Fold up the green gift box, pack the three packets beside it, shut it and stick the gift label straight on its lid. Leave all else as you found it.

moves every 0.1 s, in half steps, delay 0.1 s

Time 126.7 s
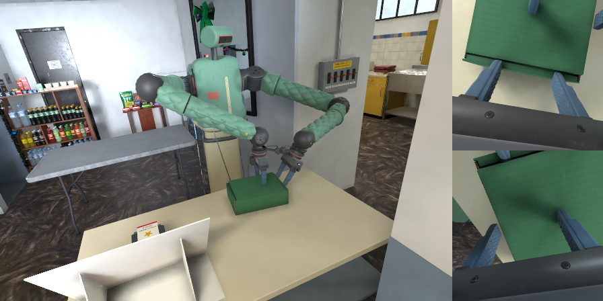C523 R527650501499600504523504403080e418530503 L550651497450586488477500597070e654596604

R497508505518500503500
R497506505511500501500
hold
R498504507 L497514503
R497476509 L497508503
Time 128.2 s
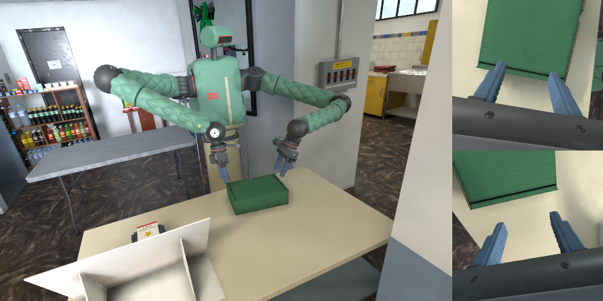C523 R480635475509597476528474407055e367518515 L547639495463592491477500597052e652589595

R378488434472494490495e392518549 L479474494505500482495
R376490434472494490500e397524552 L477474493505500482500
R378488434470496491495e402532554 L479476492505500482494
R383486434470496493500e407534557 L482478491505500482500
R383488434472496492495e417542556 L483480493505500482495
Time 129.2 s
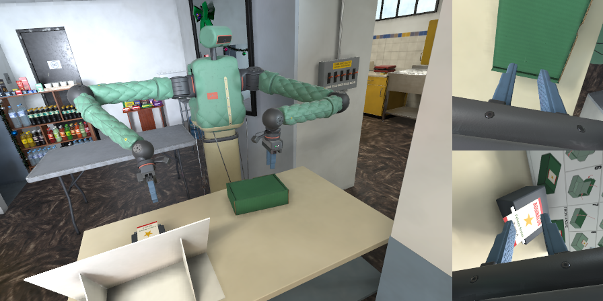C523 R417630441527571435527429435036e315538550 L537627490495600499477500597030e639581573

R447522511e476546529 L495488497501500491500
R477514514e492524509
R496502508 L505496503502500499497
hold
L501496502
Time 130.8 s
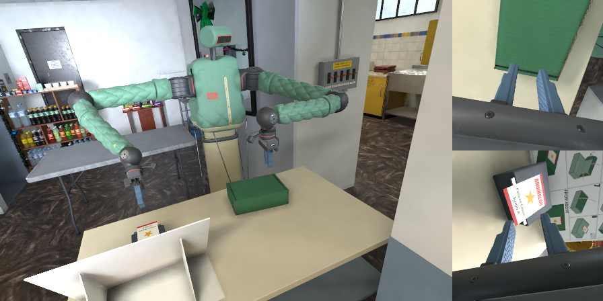C523 R406634441529567431526426438036e306546560 L536625489500600500477500597027e635578568

L503498503
hold
hold
R501506502492500496500
R503522501481502491500e503542495 Le491506492
R501532502474502489500e501554497 Le491506492
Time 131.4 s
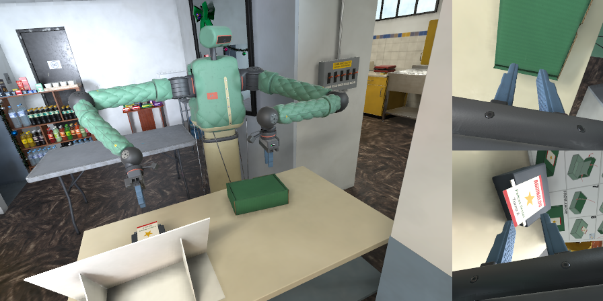C523 R407635441530565430525424440036e306548560 L536625490500600500477500597027e636578568

R503530501471500488500e502558499
R503530501471500488500e503566501
R503530503469500489500e504568501
R503530503469500489500e510568497
R513526481471498488500e522572483
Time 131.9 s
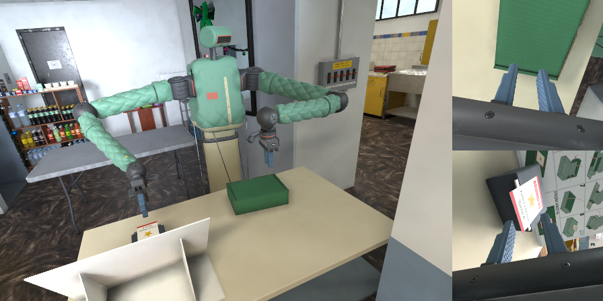C523 R407644441535541416516409462036e305563564 L536625490500600500477500597027e636579568

R524524450471498488500e542580460
R525518452479500492500e542566460
R514504477491500497464e524538478
R505494494e513518488
Re511512488
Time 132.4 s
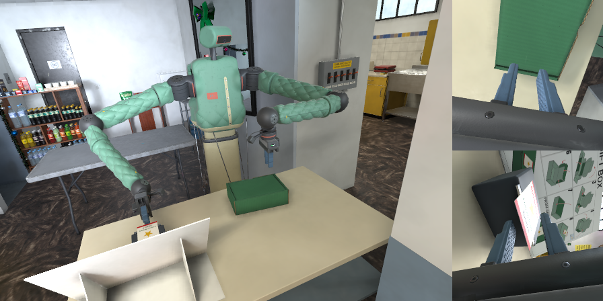C523 R411651432538521410508402481028e310578560 L536626489500600500477500597027e635579568

hold
hold
hold
R503488503505500503500
R501480504508500504500
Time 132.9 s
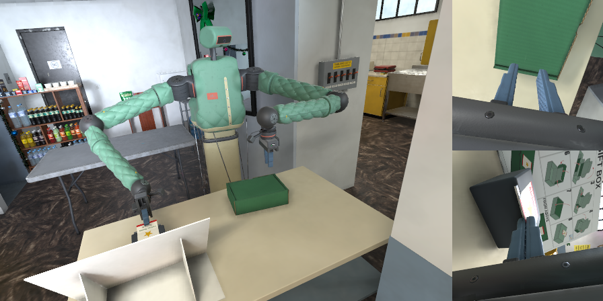C523 R411650432538520410508402481000e310579560 L536625490500600500477500597027e636579568

R502468506507500502500
R499458511505500503500
R496444514
R502436518
R534438535500502500500
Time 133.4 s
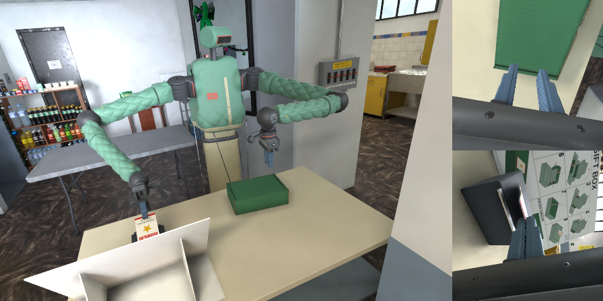C523 R410642433537526411510403476000e307572562 L536625490500600500477500597027e636579568

R567450552500504500500e512480477
R593470561503504501500
R606488563503506501500
R610498562e550520438
R605498561500504500500e557518434
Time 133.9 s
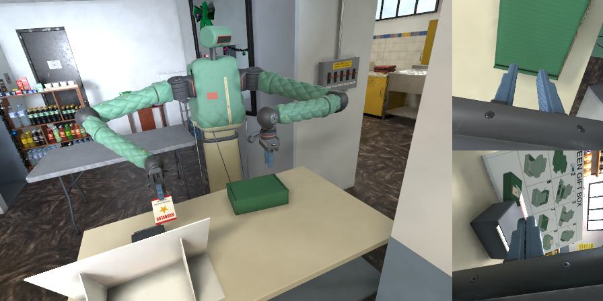C523 R429632447534527410510404475000e310568557 L537625490500600500477500597027e636579568

R607496565500506500500
R609496566503506501500
R608496564503506501500e576532428
R610498564e586534427
R608498564500504500500e591536429
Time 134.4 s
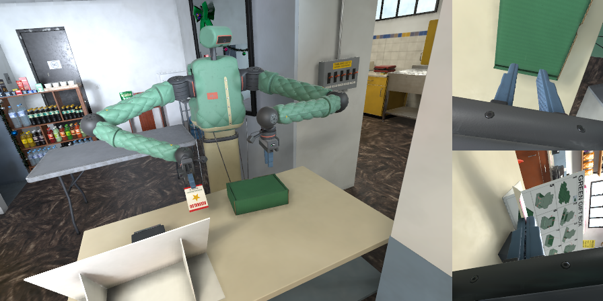C523 R458632464530529409509404473000e325574540 L536625490500600500477500597027e635579568

R605498561500506500500e598536431
R608498564503506501500e609544434
R606498563503506501500e611542440
R609498566e621546445
R605496561500504500500e623540451
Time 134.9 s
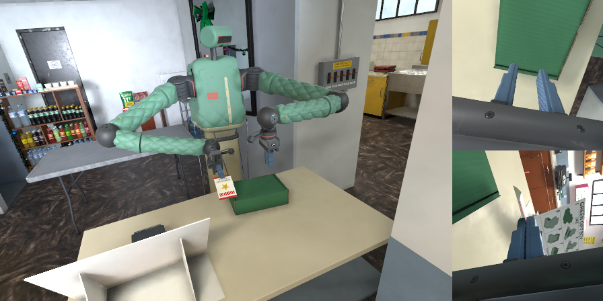C523 R490632482525530408508405471000e358587520 L537625490500600500477500597027e635578568

R609504558500506500500e631546457
R606510550e626544467
R587514537
R557512520
R526506511502500499500
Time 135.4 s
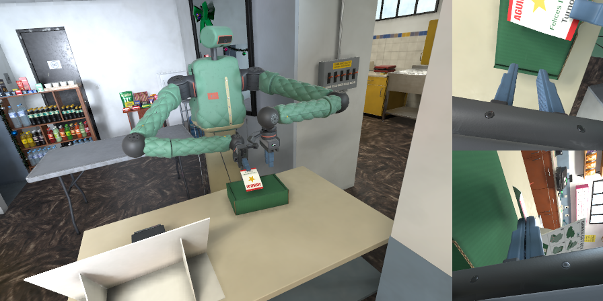C523 R515634494522530407507405471000e384596513 L537626490500600500477500597027e635579568

hold
hold
hold
hold
hold
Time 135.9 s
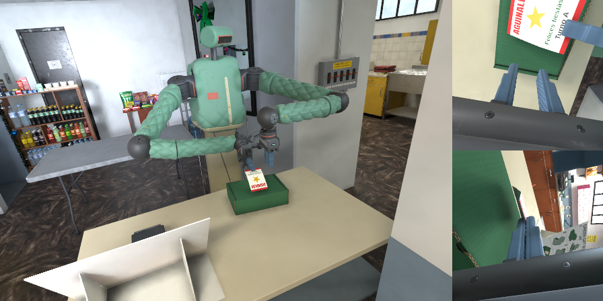C523 R519635495522531408507405470000e388598513 L537625490500600500477500597027e635579568

R498498501
R496498499
hold
hold
hold
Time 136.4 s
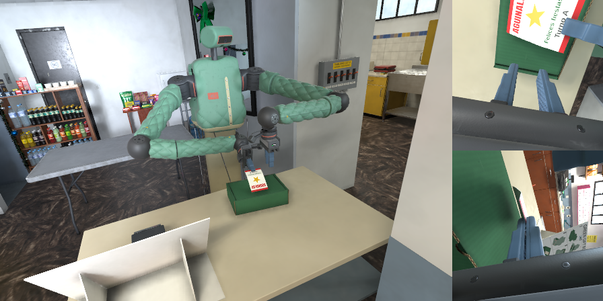C523 R519635495522531408507405470000e388598513 L537626490500600500477500597027e635579568

hold
R481498500
R466500498e464490505
R473510500
R489520504 L492500502
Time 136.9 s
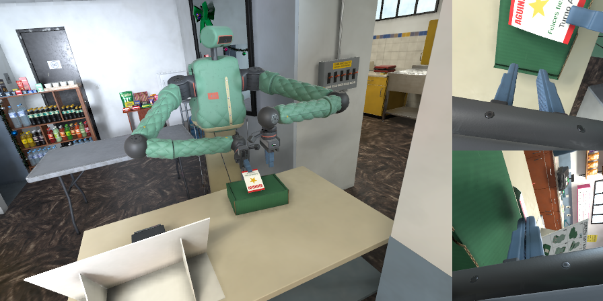C523 R514637494522531408507405470000e383597514 L537625490500600500477500597027e635578568

R496526508503498501500 L480514496
R497526511507498502500 L460530487
R495526512513500502500 L435550481
R495526512516500503500 L421566477
R495522510516500505500e502498499 L429578482e442542462
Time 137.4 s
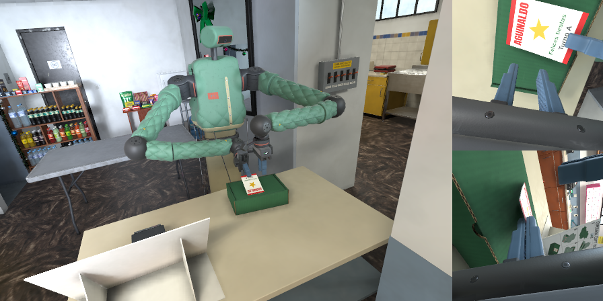C523 R514644497522538410509407463000e382600515 L526635486500600501477499597027e629583563

R496516508518500505500 L451584490e455542477
R499508504514500504500 L476560497
R501504504509500501500 L492532502498500501500
R501500504504500501500 L501512504
L499510504
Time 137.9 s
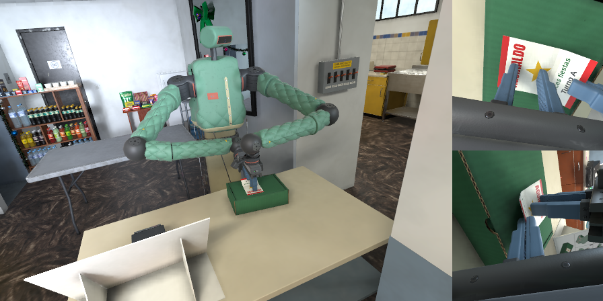C523 R513648497521549416512413452000e382600515 L518651484500600500477500597027e620591558

R499494503 L499508503
R499488503500500500512 L498510501
hold
R501488502
hold
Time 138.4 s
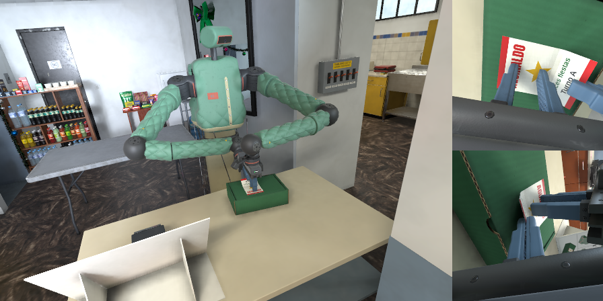C523 R513648497520552417512414450000e382600515 L517651484500600500477500597028e620592558

hold
hold
hold
hold
R497498503
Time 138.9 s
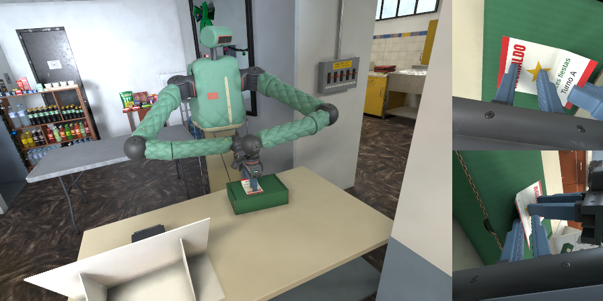C523 R514647498520550416512414451012e382599515 L518651484500600500477500597027e620592558

R493492513
R491486526
R490476541
R482468548500500500508e492494501 L499506503
R448468533507500502500e454478508 L499492504
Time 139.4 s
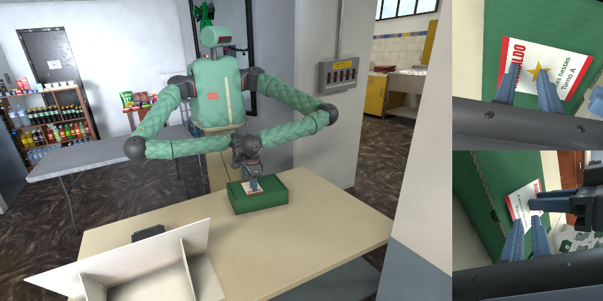C523 R512643504521550416512414451012e382600515 L518651484500600499477501597027e620592558

R412472515516500503516e410464520 L497478511
R397474505518500505500e391456528 L491468532
R395474506518500505508e391452534 L485472553
R395472506520502504500e387450542 L488494548
R401476506520502504504e393450546 L494516527
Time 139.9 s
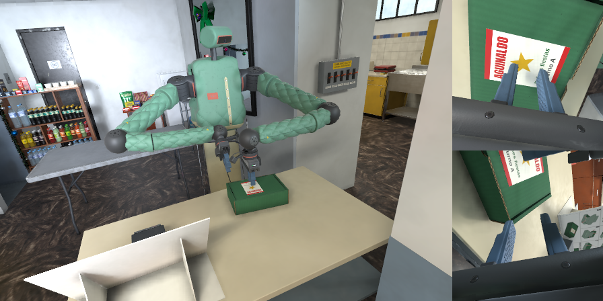C523 R485635507518564425515423438036e353588523 L515647492500600500477500597027e622591560

R421480502516500503500 L499524511
R448488502509500503500 L501520504
R475494502505500503500 L503516501
L503512501
hold
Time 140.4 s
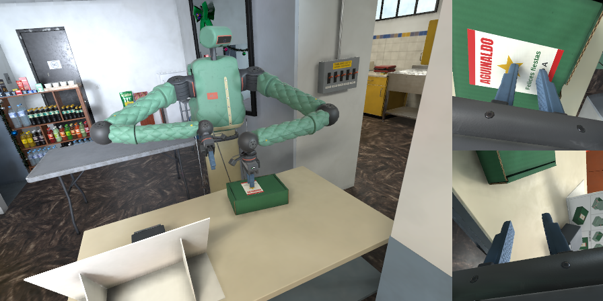C523 R472633508517571431517429431040e340581530 L515652493500600500477500597027e622593560

L503510501
hold
hold
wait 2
R505498503
hold
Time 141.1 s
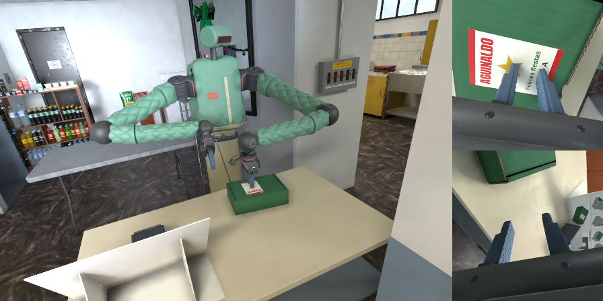C523 R472633508517571431517429431040e340581530 L515652493500600499477501597027e622593560

hold
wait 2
L501486504
L506462505500500500510
L524434509500500500500
L543420518500500500520
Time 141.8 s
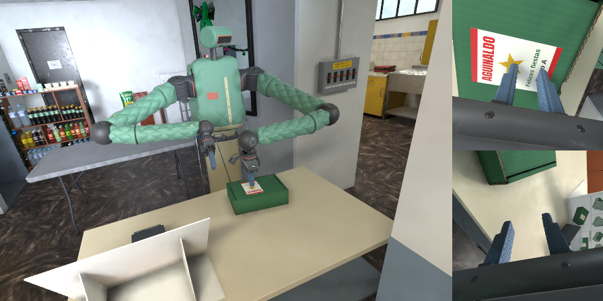C523 R473633507517571431517429431040e340581530 L516647493500600500477501597028e624590561

L557420522e541458523
L567426525500500500512e545460530
L568430523e544466534
L565436521503500501505e540468534
L551450515
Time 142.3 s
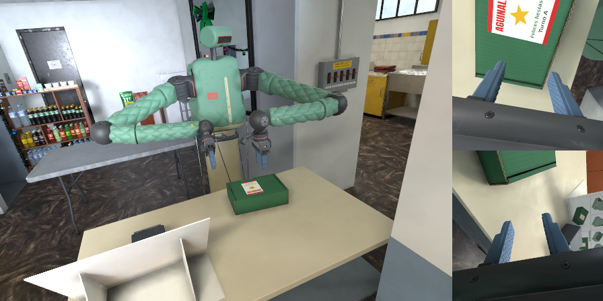C523 R473633508517571431517429432040e340581530 L531628498500600499477501597059e635581569

L535464510
L517480507
hold
L499498503
hold
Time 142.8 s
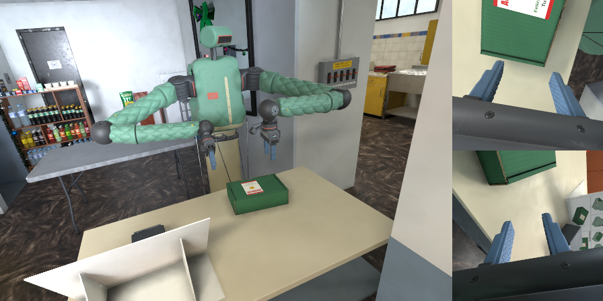C523 R473633508517571431517429431040e340581530 L539620500500600500477500597064e641576574

hold
hold
hold
L499496503
hold
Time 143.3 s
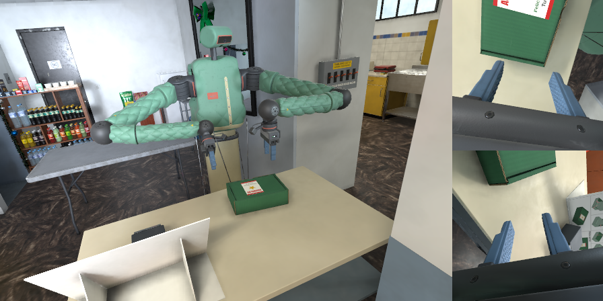C523 R473633508517571431517429431040e340581530 L539620500500600500477500597064e641576574

L499498503
L499498503
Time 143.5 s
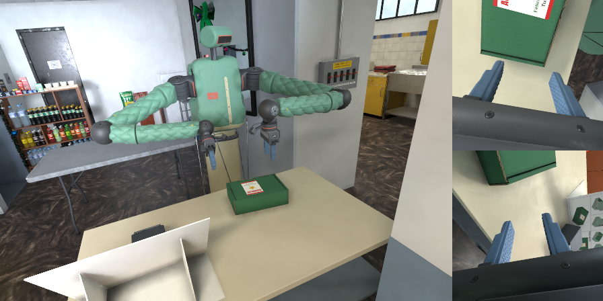C523 R473633508517571431517429431040e340581530 L539620500500600500477500597064e641576574

hold
hold
hold
hold
hold
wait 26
done
